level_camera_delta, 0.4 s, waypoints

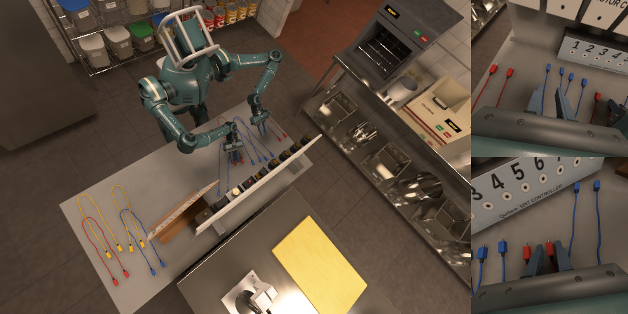R 233 1239 528, 26 68 -68, -94 0 -35, 24. L 394 1152 693, 46 68 -57, -78 0 -63, 24. Base. Camera 1267, 17 90 40, 98 -19 0

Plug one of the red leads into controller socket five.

R501512498500500500500 L500500500500500500500 B500500500
